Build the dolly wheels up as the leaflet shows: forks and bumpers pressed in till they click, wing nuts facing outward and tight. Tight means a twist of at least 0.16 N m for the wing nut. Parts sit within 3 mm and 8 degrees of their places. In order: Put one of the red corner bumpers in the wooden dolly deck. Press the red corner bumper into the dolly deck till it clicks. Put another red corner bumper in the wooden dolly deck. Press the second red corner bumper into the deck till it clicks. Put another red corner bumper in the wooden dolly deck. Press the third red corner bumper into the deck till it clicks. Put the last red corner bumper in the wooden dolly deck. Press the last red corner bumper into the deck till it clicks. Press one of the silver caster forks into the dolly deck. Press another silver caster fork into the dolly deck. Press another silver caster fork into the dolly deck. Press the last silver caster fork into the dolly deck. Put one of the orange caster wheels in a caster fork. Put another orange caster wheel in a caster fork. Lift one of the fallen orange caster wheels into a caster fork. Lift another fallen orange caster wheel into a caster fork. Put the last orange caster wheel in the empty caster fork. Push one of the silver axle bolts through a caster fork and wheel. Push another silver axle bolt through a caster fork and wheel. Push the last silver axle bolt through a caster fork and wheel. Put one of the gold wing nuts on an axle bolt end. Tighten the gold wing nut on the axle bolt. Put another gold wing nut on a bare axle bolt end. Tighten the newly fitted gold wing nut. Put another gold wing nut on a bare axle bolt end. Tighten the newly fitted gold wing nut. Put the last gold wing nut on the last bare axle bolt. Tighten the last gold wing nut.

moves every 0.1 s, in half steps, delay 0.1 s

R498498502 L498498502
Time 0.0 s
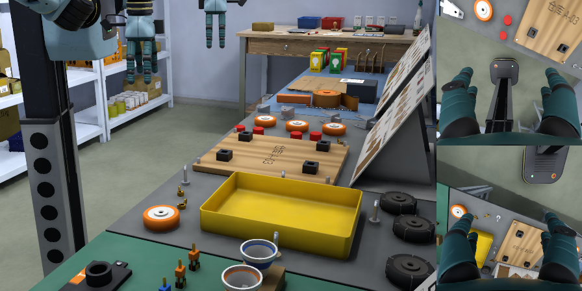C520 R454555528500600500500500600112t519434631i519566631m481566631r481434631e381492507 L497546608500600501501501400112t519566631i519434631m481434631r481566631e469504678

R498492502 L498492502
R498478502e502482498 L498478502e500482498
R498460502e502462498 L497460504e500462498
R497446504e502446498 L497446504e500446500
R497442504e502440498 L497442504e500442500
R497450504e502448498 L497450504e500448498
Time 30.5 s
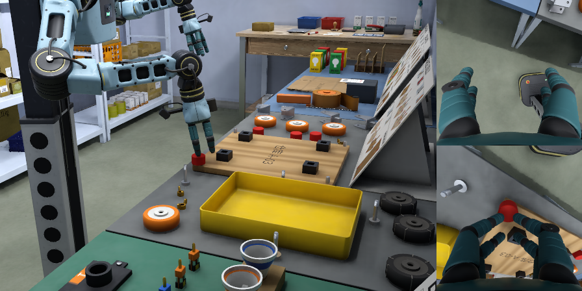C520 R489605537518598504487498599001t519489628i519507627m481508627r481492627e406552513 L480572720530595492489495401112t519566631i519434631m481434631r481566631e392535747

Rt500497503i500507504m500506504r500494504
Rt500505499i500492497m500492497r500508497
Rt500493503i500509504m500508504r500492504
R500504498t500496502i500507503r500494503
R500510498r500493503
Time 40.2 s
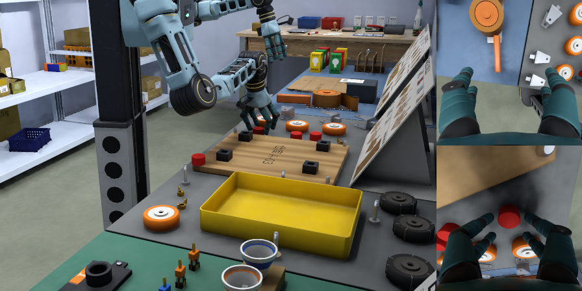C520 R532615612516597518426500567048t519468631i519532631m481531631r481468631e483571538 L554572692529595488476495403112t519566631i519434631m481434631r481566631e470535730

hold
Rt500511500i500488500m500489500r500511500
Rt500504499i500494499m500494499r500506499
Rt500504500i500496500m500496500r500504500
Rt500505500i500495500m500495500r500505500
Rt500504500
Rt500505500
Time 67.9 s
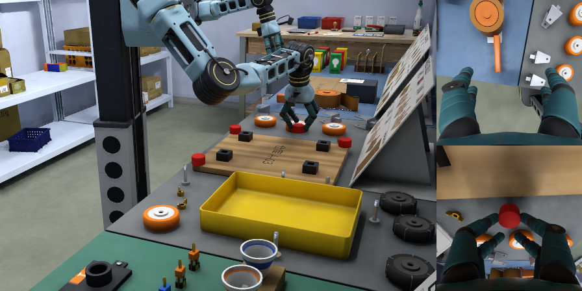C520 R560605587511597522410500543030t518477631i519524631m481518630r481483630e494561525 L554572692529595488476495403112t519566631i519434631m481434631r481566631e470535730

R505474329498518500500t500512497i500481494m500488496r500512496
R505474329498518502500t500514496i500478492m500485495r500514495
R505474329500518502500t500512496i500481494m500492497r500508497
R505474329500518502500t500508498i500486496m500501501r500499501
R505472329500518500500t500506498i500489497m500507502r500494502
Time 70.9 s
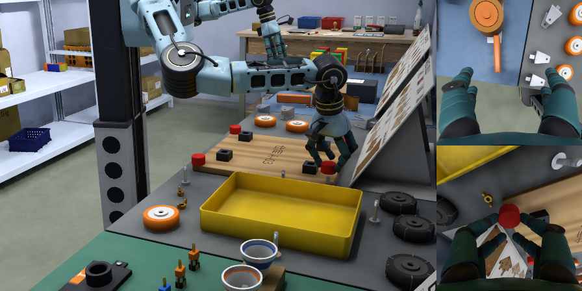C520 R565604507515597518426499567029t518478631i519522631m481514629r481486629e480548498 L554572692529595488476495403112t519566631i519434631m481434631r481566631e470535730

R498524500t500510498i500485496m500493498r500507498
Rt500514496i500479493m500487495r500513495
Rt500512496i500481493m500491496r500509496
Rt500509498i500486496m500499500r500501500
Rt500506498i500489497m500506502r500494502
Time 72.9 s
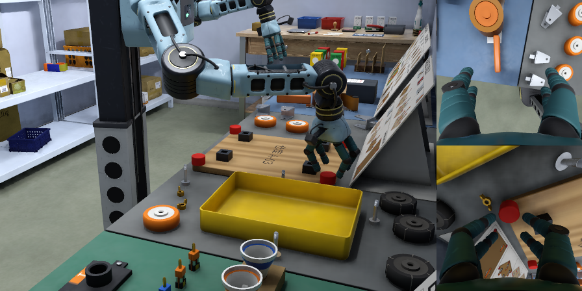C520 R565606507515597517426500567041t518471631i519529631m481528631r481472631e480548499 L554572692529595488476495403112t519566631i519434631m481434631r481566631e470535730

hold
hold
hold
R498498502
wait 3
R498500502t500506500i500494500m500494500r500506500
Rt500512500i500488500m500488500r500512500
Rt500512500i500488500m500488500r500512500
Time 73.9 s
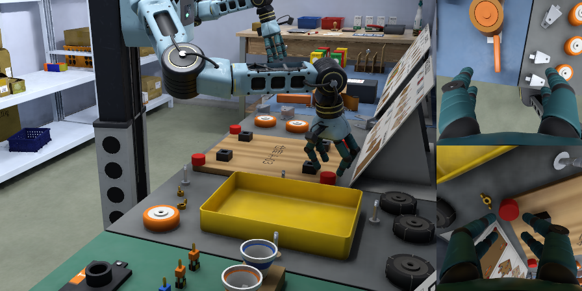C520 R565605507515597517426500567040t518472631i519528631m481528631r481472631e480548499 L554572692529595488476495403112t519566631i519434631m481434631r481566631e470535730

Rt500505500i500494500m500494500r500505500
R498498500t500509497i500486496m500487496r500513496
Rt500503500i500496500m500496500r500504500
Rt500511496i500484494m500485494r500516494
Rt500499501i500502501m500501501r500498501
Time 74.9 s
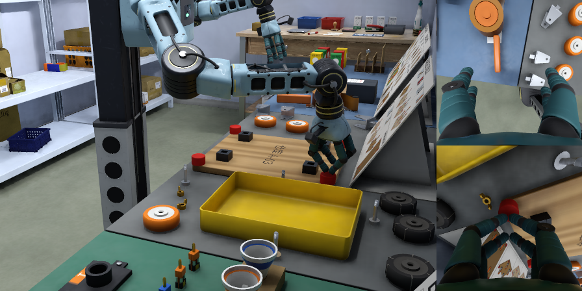C520 R565606507515597517426500567002t518490629i519508629m481511630r481488630e480548499 L554572692529595488476495403112t519566631i519434631m481434631r481566631e470535730

Ri500507502
R498524500t500494502i500509503
Rt501493503i500509503
Ri500510504
Rt501492504i500511504
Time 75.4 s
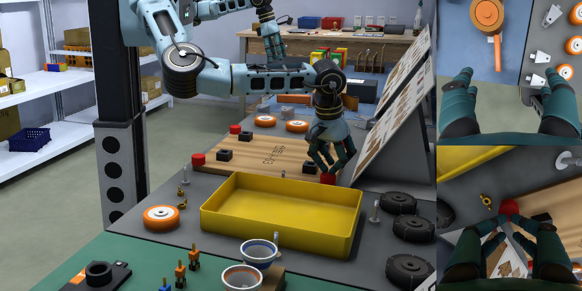C520 R565606507515597516426501567003t518490629i519509629m481514631r481486631e481549499 L554572692529595488476495403112t519566631i519434631m481434631r481566631e470534730

Rt501491504i500513504
R498516500t501490504i500514505
R498490498t501489504i500514505
R498462498i500515505
R498446498502502498500t500489504
R498438500t500499501i500499500
R494446501t499505498i500493498
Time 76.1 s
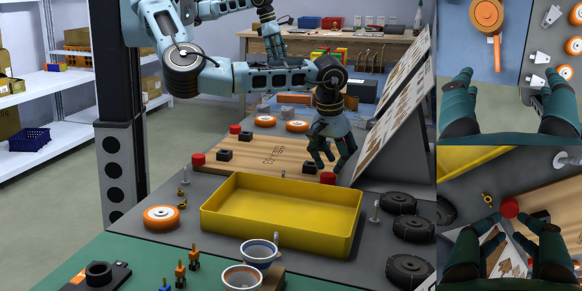C520 R565603507515597517426500567027t519480633i519522633m481514631r481486631e480548498 L555572692529595488476495403112t519566631i519434631m481434631r481566631e470535730

R494456501t499507497i500491497
R498472500i500494498
hold
Rt500501500
R498498500
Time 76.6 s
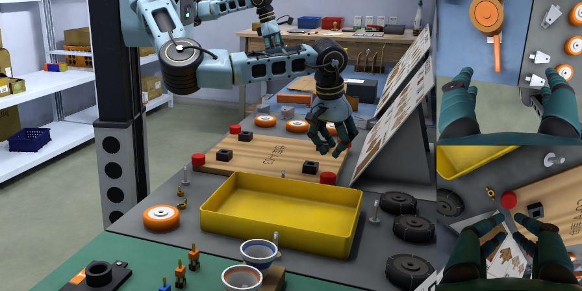C520 R565595507516597517426500567013t518485631i519515631m481514631r481486631e480545496 L554572692529595488476495403112t519566631i519434631m481434631r481566631e470535730

hold
hold
B500496497
B498486487
B496471472
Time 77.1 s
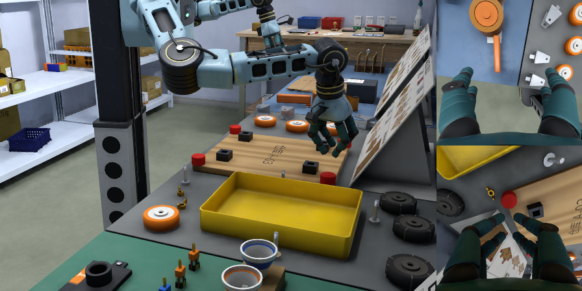C520 R565594507516597517426500568013t518486631i519515631m481514631r481486631e480545496 L554572692529595488476495403112t519566631i519434631m481434631r481566631e470535729

B493457459
B492447450
B491442446
B491443446
B492450452
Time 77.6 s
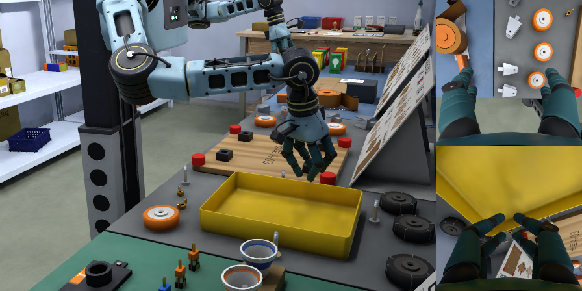C520 R542595469518597515437500577013t518486631i519515631m481514631r481486631e456545471 L558571654527595484462495407112t519566631i519434631m481434631r481566631e480535704

B494461462
B496475476
hold
hold
hold
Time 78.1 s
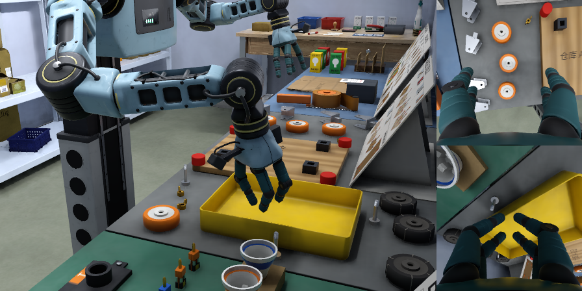C520 R519595443520597513446500584013t518486631i519515631m481514631r481486631e435545455 L557571624525595482452496412112t519566631i519434631m481434631r481566631e485535683

hold
hold
hold
hold
hold
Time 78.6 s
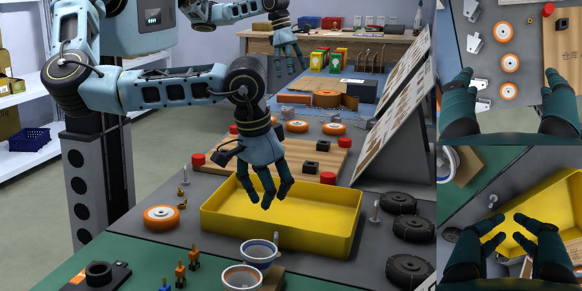C520 R520595444520597512446500584013t518486631i519515631m481514631r481486631e435545455 L557572625525595481452495412112t519566631i519434631m481434631r481566631e486535683

hold
Le501508496
Le498534484
Le497564467
Le497586451
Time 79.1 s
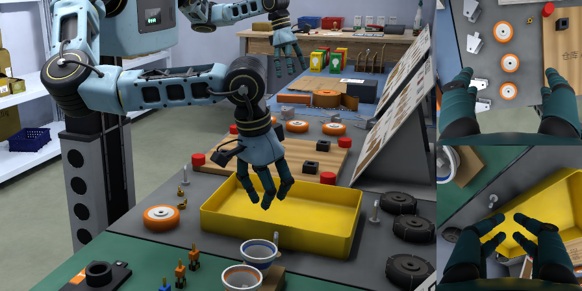C520 R521595444520597512446500584013t518486631i519515631m481514631r481486631e435545455 L557572625525595481452495412112t519566631i519434631m481434631r481566631e485539682

Le499596439
Le502594432
Le505570442
hold
L496500499
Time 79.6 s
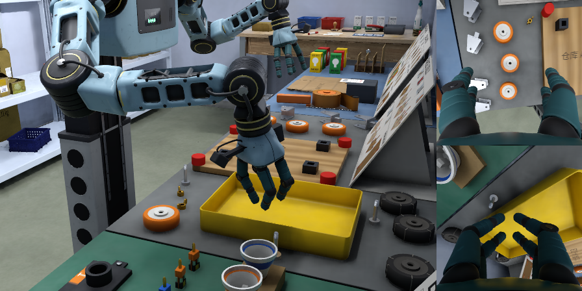C520 R521595444520597512446500584013t518486631i519515631m481514631r481486631e435545455 L557572625525595481452495412112t519566631i519434631m481434631r481566631e485553672

hold
hold
hold
L500500502502502498500t500499500i500501500m500501500r500499500
L508504501507520495500t500488500i500512500m500512500r500488500e509474522
L518510501516540488500e513458534
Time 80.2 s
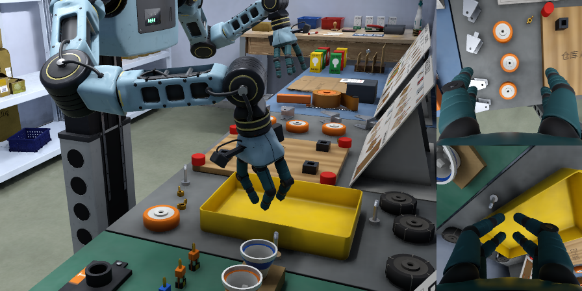C520 R520595444520597512446500584013t518486631i519515631m481514631r481486631e435545455 L557572625525595481452495412112t519566631i519434631m481434631r481566631e485555670

L530516501525562483500t500489500i500511500m500511500r500489500e523446538
L536520499532578478500t500489499i500511499m500511499r500490499e526448532
L543522498536586477500t500489500i500511500m500511500r500489500e530448527
L543524498538592477500t500489500i500511500m500511500r500489500e532458519
L545524499542592478500t500488500i500512500m500512500r500488500e534460513
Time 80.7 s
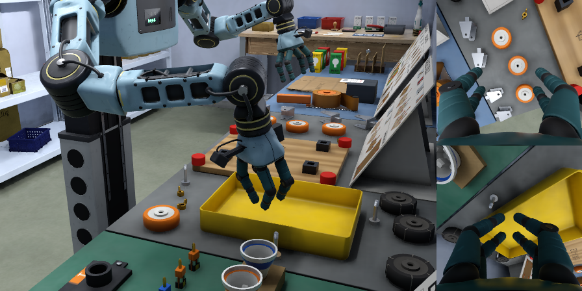C520 R520595444520597512446500584013t518486631i519515631m481514631r481486631e435545455 L563575625528595486423514437081t519548631i519451631m481451631r481550631e489546676

L545524499541592480500t500488500i500512500m500512500r500489500
L545524499543592480500t500488500i500511500m500511500r500489500
L544524501545592483500t500488500i500512500m500512500r500488500
L544524501547592485500t500488500i500512500m500512500r500488500
L544522501546592487500t500489500i500512500m500512500r500488500
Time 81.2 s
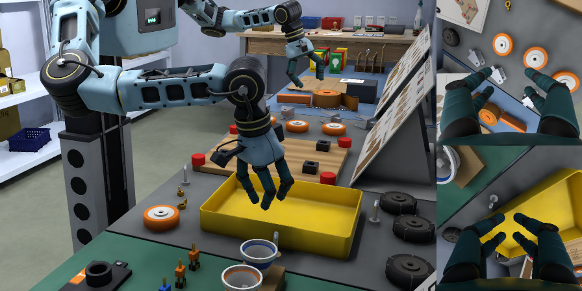C520 R520595444520597512446500584013t518486631i519515631m481514631r481486631e435545455 L573580625535593495407535506045t519529631i519468631m481468631r481532631e498536679

L544522501548592487500t500495500i500511500m500511500r500488500
L544522501548592489500t500496500i500506500m500506500r500494500
L545524499550590491500i500502499m500502499r500498499
L545524499552590494500t500492498i500509497m500509497r500491497
L545524499554588494500t500499499i500502499m500502499r500497499
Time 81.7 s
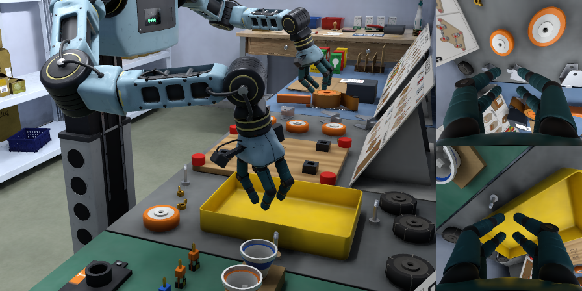C520 R520595444520597512446500584013t518486631i519515631m481514631r481486631e435545455 L581585625540592501429531563025t519520631i519479631m481479631r481521631e503533677

L545524499555588496500t500495498i500510497m500510497r500490497
L543524496555588496500t500503501i500498501m500498501r500502501
L543524496557588498500
L543524496557586500500
L545524499558586503500
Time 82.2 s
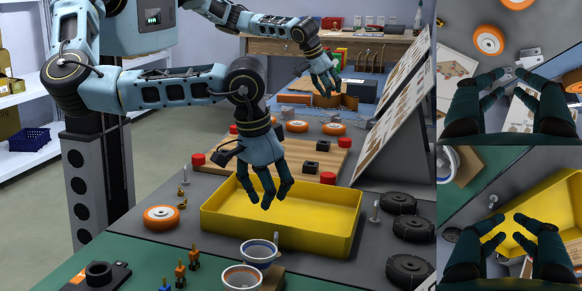C520 R521595444520597512446500584013t518486631i519515631m481514631r481486631e435545455 L590590625545589509479501598018t519518631i519484630m481483630r481516630e509536672

L545524499558584503500
L545524499560584505500
L543524498562584505500
L543524496564582508500
L543524496563582510500
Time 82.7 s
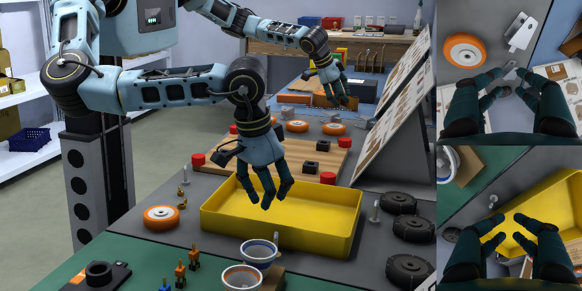C520 R521595444520597512446500584013t518486631i519515631m481514631r481486631e435545455 L600595624550585516534463587022t519519631i519481631m481481631r481519631e515538666

L543522496561578511500
L537518497553566510500
L529514498543552509500
L516508498528532504500
hold
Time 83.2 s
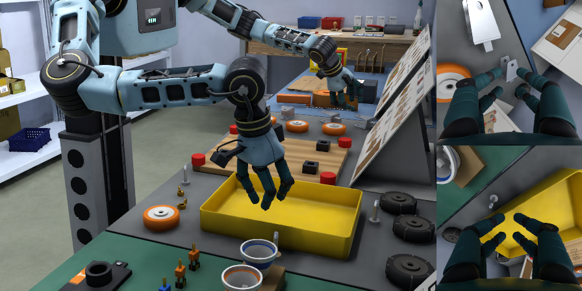C520 R521595444520597512446500584013t518486631i519515631m481514631r481486631e435545455 L608599624554581523571441538022t519519631i519481631m481481631r481519631e520539659

hold
hold
hold
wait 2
L506528503
L513552506500502500500
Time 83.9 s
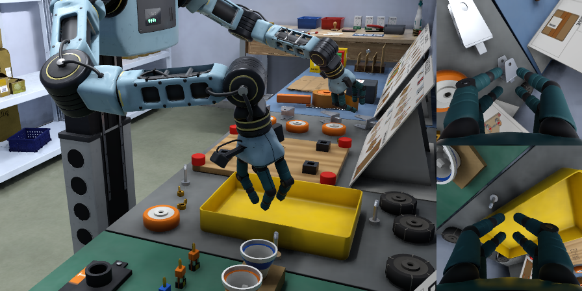C520 R520595444520597512446500584013t518486631i519515631m481514631r481486631e435545455 L609599624555580524573440532022t519519631i519481631m481481631r481519631e520540658

L521566507
L526560512
L528542514
L528524514
L523510511
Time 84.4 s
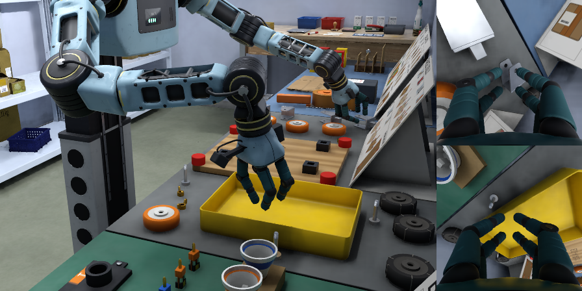C520 R521595444520597512446500584013t518486631i519515631m481514631r481486631e435545455 L613610625555580524574440531022t519519631i519481631m481481631r481519631e522543653

L517504509
hold
hold
hold
hold
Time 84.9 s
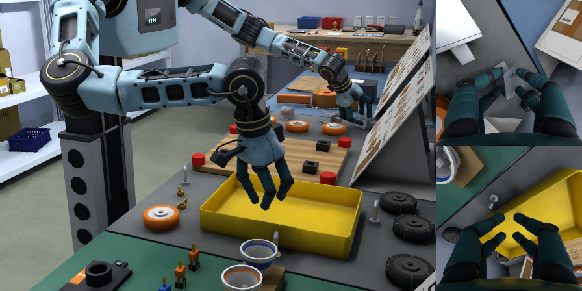C520 R520595444520597512446500584013t518486631i519515631m481514631r481486631e435545455 L617611627555580524574440531022t519519631i519481631m481481631r481519631e523544650

Lt500495500i500504500m500504500r500496500
hold
Lt500495500r500496500
Lt500501500i500504500m500504500r500496500
Li500504500m500504500r500501500
Li500499500m500504500
Li500499500m500504500
Lt500499500i500501500m500499500r500499500
Lt500487495i500519492m500517492r500481493
Lt500476488i500534480m500532480r500466481
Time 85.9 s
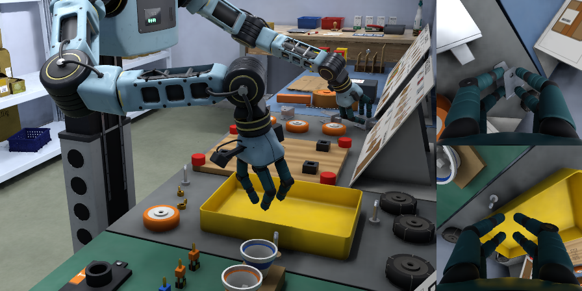C520 R520595444520597512446500584013t518486631i519515631m481514631r481486631e435545455 L617611627555580524573440531016t519517631i519485631m481488631r481517631e523544650

L498498500t500470482i500542468m500541467r500457468
L496496499t500473484i500537471m500536471r500457467
L496492499t500476486i500532475m500530476r500457467
L496480499m500528478
L496464499
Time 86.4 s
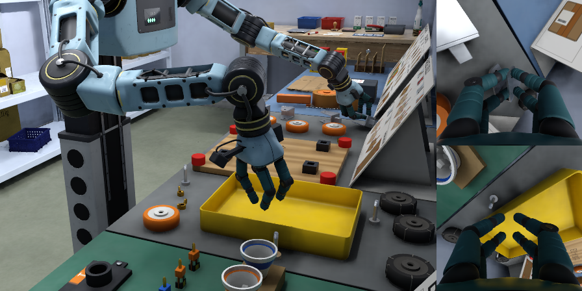C520 R520595444520597512446500584013t518486631i519515631m481514631r481486631e435545455 L617609627556579524572439532000t519509628i519495628m481498627r481514630e523543651

L496448501
L498438502i500528478m500526480r500462469
L498450502
hold
L498486500
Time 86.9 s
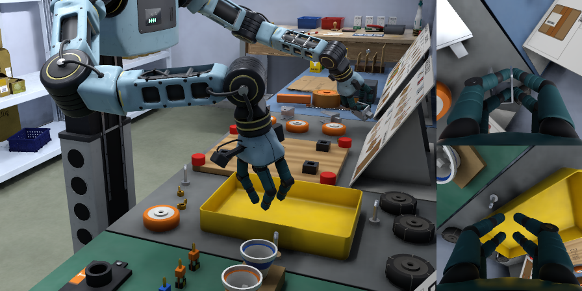C520 R520595444520597512446500584013t518486631i519515631m481514631r481486631e435545455 L617601627555580524573440531000t519509628i519497626m481499625r481511629e523540654

Li500528479m500526481r500461468
hold
hold
Lm500525482r500461467
hold
L490496488502510498500
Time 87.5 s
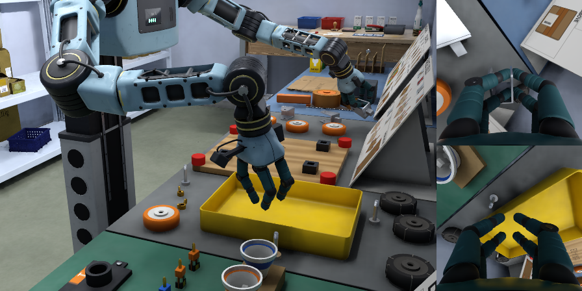C520 R521595444520597512446500584013t518486631i519515631m481514631r481486631e435545455 L617600627555580524573440531000t519509628i519497626m481499625r481511629e523540654

L473492468511530496500
L452488440520552491500
L433484419530572488500
L423482404537582483500i500527480m500524483r500460466
L416482396543586480500
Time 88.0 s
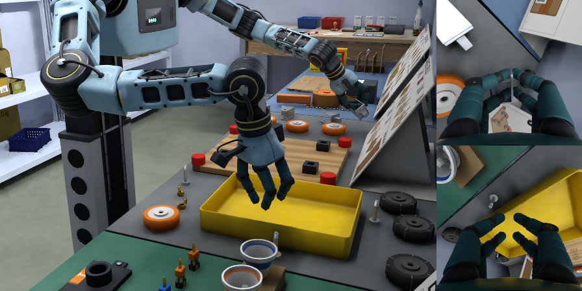C520 R521595444520597512446500584013t518486631i519515631m481514631r481486631e435545455 L611598618564575516575434504000t519509628i519497626m481499625r481511629e520539659

L415482392548588477500
L415482390551586473500
L415482390553582470500
L415482390556580464500
L417482392557576460500t500477486i500527481m500524485r500460465
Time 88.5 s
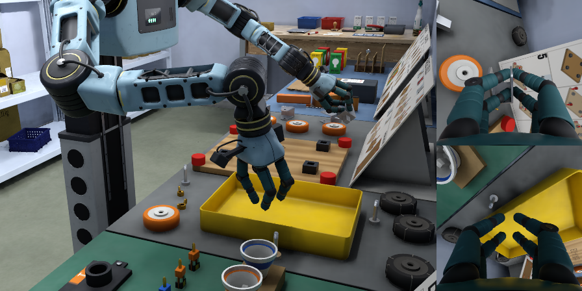C520 R521595444519597512446500584013t518486631i519515631m481514631r481486631e435545455 L594594595581558496544434439000t519509628i519497626m481499626r481511629e517539663

L417482392559572456500
L417482392561568455500
L417482392562562451500
L417482392563558447500
L417482392563556443500
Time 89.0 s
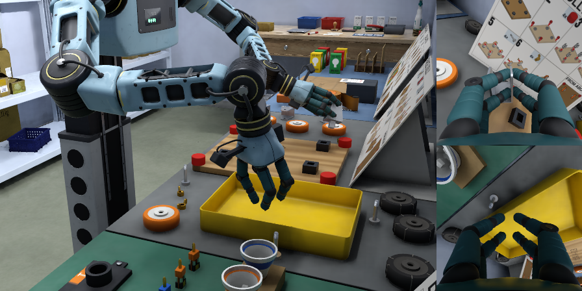C520 R520595444520597512446500584013t518486631i519515631m481514631r481486631e435545455 L580591575589540478497458409000t519509628i519497626m481498626r481510629e517543659

L426482402559548446500r500460464
L438486418550538453500
L456490443533524467500
L474494470519514481500
L488496488
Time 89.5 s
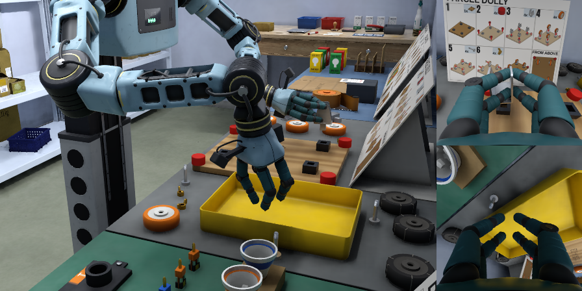C520 R520595444520597512446500584013t518486631i519515631m481514631r481486631e435545455 L567588558591521464464497407000t519509628i519497626m481498626r481510629e519549650

Li500526482m500523486r500460463
hold
hold
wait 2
L506524503504506503500
L513548506507512505500r500460461
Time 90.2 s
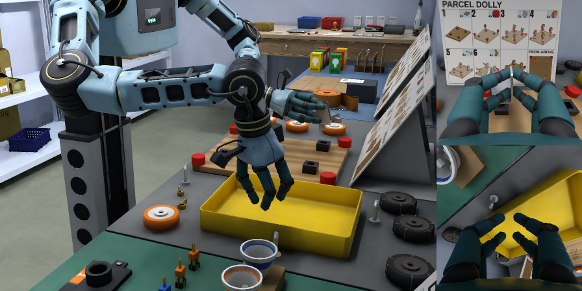C520 R520595444520597512446500584013t518486631i519515631m481514631r481486631e435545455 L567588557591520463462500407000t519509628i519497626m481498626r481510629e519549649

L515560506509514505500
L511556506507510505500
L505548505503506505500
L500542502m500522487
L498540502
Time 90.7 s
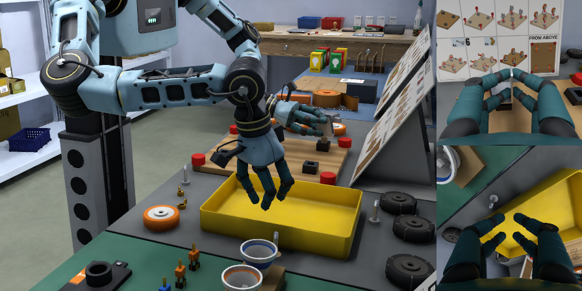C520 R521595444520597512446500584013t518486631i519515631m481514631r481486631e435545455 L569598558587524458456502410000t519509628i519497627m481498626r481510629e519550649

L498540502
L500530502
hold
Lt500477485i500525483r500460460
L500516502t500478486i500530475m500530476r500464472
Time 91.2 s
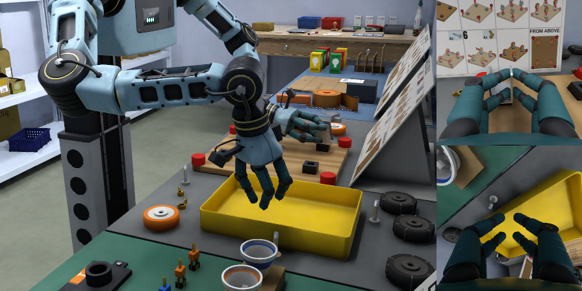C520 R520594444520597512446500584013t518486631i519515631m481514631r481486631e435545455 L569602558587524458456502410000t519509628i519497627m481498626r481510629e518552647

hold
hold
L498506502t500488494i500517490m500516490r500479488
L495498503t500499500i500500501m500500501r500499500
L493496503t500501500i500499501m500499501r500500499
L491494505t500500499i500499500r500499499
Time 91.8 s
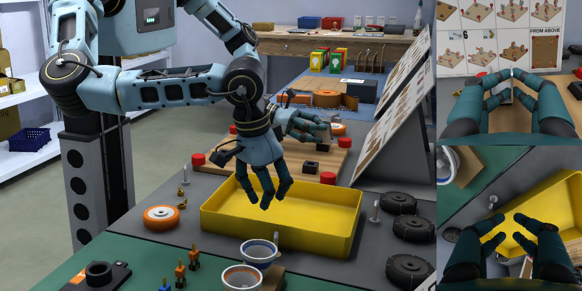C520 R520595444520597512446500584013t518486631i519515631m481514631r481486631e436545455 L569602558587525458456502410000t519510629i519496627m481497626r481512630e518551648

L480490509t500499499
L465482517m500501499r500498499
L454462521i500502499
L454446523t500498500m500502498
L467452517i500499500m500498500
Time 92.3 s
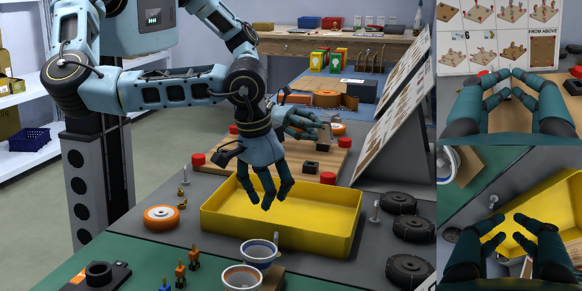C520 R521595444520597512446500584013t518486631i519515631m481514631r481486631e435545455 L565600559587525458456502410000t519511628i519495627m481496627r481512630e517550651

Lt500501501i500494502m500493502r500501501
Lt499503502i500492503m500491503r500502501
Lt499504502i500492503m500491503r500503501
Lt499504502m500494503r500503501
L497498504m500496502
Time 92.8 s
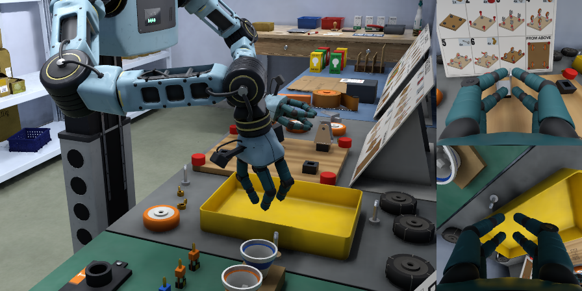C520 R521595444520597512446500584013t518486631i519515631m481514631r481486631e435545455 L561594561587525458456502410007t519512630i519489629m481489629r481513630e517548654

Li500498501
Le491508503
Le479518507
Le466528511
Le460530512
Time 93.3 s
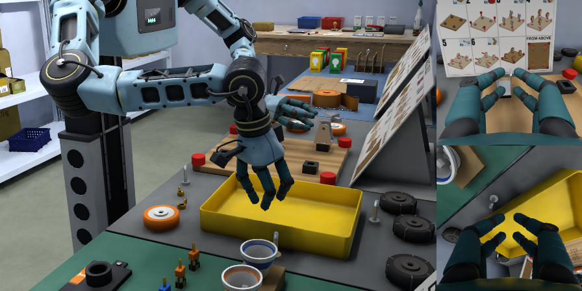C520 R520595444520597512446500584013t518486631i519515631m481514631r481486631e435545455 L561594562587525458456502410013t518515631i519485631m481486631r481515631e514550655

hold
hold
hold
hold
hold
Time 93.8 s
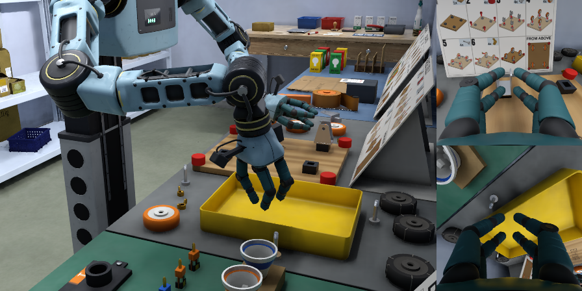C520 R520595444520597512446500584013t518486631i519515631m481514631r481486631e435545455 L561594562587525458456502410013t518515631i519485631m481486631r481515631e511553656

hold
L506500529486488514500t500505500i500495500m500495500r500504500
L515502561470476528500
L526504597451460541500i500496500
L531506618440450550500
L535506631433440553500
